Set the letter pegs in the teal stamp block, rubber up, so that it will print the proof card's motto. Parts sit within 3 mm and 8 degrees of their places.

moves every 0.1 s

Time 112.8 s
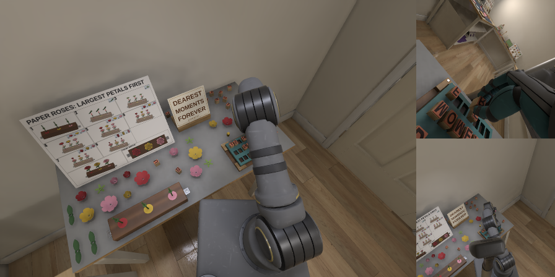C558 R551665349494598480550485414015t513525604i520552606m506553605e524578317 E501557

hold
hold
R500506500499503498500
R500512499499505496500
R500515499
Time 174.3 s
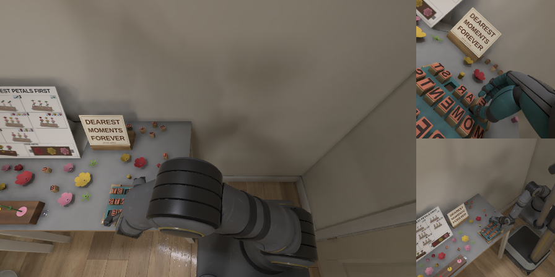C558 R439671304486597518492481598015t513525604i520553605m505552605e492564268 E501557

R503501499499500500500
R502500499497500497500
R501500501494500494500
R499501503491500492500t499513496
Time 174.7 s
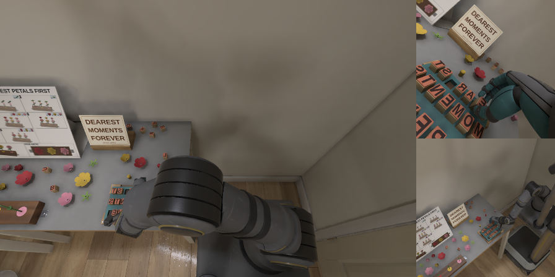C558 R439671304489598515491484598015t513525604i520553605m505552605e492564268 E501557

R498503504490500491500
R497505504491500492500
R498506503493500493500
R499505502
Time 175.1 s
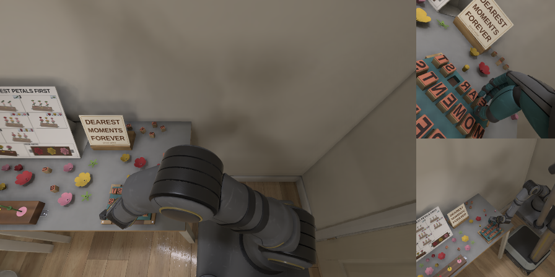C558 R439673304499600504491496599015t512525604i520553605m505552605e492565273 E501557

hold
hold
hold
R501499501t500509498i499495499m500494498
R501498501t500503499i500498499m500498499
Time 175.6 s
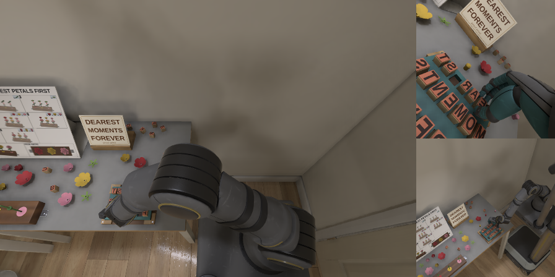C558 R438674305500600503491497600016t512525604i520553605m505552606e492565273 E501557

Rt500499500i500501500m500501500
Rt500499500i500502500
R501498501t500499500i500502500m500502500
R501496501t500498500i500503500m500503500
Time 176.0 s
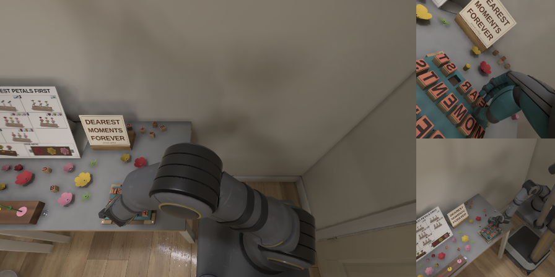C558 R438673305500600503491497600020t512523604i520555605m505555606e492565273 E501557

R501490501t500496500i500503500m500504500
R501485503499498500500t500498500i500501500m500504500
R500484516498491499500t500496500i500503500m500505500
R500488532497482498500i500503500
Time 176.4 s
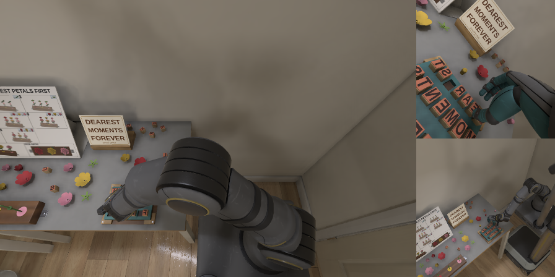C558 R438669308501600501484499599027t512519604i520559605m505560606e495563274 E501557

R499494550497473497500t501498500
R499497561496468497500
R499500567496465496500i500501500
R499501569496464496500
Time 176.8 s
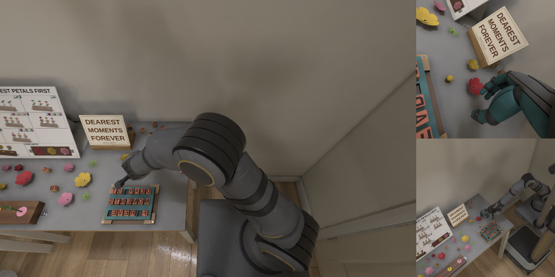C558 R438668328506600498448505585030t513518604i520561605m505561606e499562284 E501557

R498502568498463496500
R497502568499463498500
R497502564500461500500
R498501561500459503500
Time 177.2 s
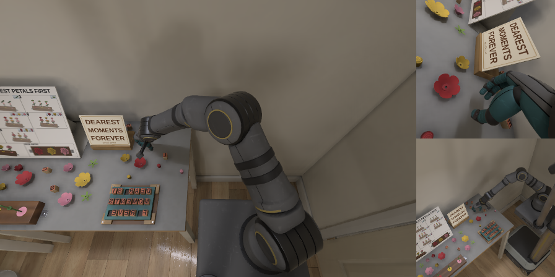C558 R437670351511599501415509553031t513518604i520561605m505561606e511573308 E501557

R499501555500460506500
R500503550499463508500
R501507541497471508500
R502510531496479507500
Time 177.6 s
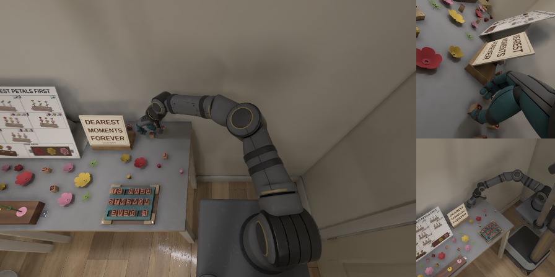C558 R436671368503600502401503513031t513518604i520561605m505561606e524599324 E501557

R502509517497488504500
hold
hold
hold
R501499500
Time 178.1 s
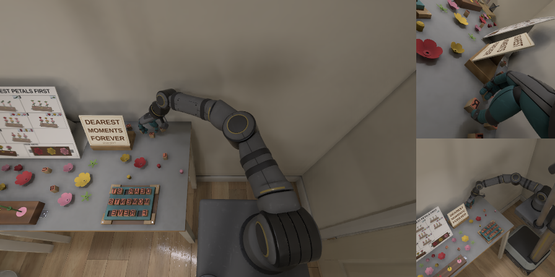C558 R436673371500600500400500505031t513518604i520561605m505561606e522608324 E501557

hold
hold
hold
R501499499
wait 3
R500506499
R499513498500501500500t500502500i500498500m501496499
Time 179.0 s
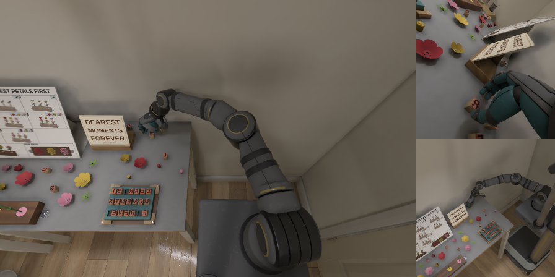C558 R436673371500600500400500505031t513518604i520561605m505561606e522608324 E501557

R499515498t500505500i500496500m501494499
R500511500
Rt500504500i500496500m500495500
Rt500504500i500496500m500496500
